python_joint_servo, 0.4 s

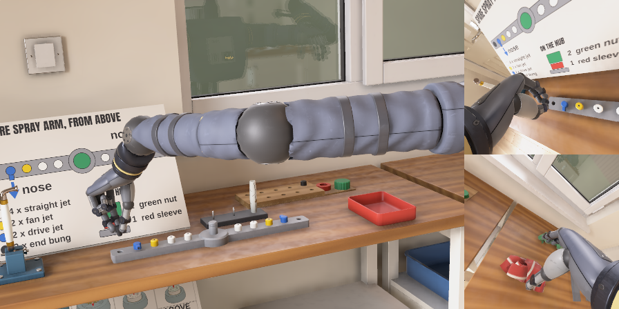R joints 87 40 -62 108 -118 98 -122, 559 -155 1052, 0 0 -100, 100 0 0, 96, tips 15 -12 123, 21 106 124, 4 106 125, -13 107 122, -28 104 102. L joints 84 87 -93 57 84 -47 17, 442 792 875, -1 0 -100, -72 -69 0, 6, tips 15 -36 124, 24 -58 125, 6 -57 125, -10 -42 56, -22 -42 51. Torso joints 615. Base. Camera -806 761 1314, 96 -16 -24, -18 -98 -6
right.servo_j([1.523, 0.697, -1.087, 1.881, -2.063, 1.716, -2.123])
right.gripper.move(0.096)
right.move_thumb(0.015, -0.012, 0.123)
right.move_index(0.021, 0.106, 0.124)
right.move_middle(0.004, 0.106, 0.125)
right.move_ring(-0.013, 0.107, 0.122)
right.move_little(-0.028, 0.104, 0.102)
left.servo_j([1.459, 1.527, -1.616, 0.988, 1.467, -0.816, 0.303])
left.gripper.move(0.006)
left.move_thumb(0.015, -0.036, 0.124)
left.move_index(0.024, -0.058, 0.125)
left.move_middle(0.006, -0.057, 0.125)
left.move_ring(-0.010, -0.042, 0.056)
left.move_little(-0.022, -0.042, 0.051)
torso.move(0.615)
base.move(0.000, 0.000, 0.000)

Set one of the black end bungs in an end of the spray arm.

left.servo_j([1.442, 1.523, -1.625, 0.984, 1.477, -0.793, 0.307])
left.gripper.move(0.000)
left.move_thumb(0.017, -0.056, 0.117)
left.move_index(0.022, -0.049, 0.121)
left.move_middle(0.006, -0.048, 0.121)
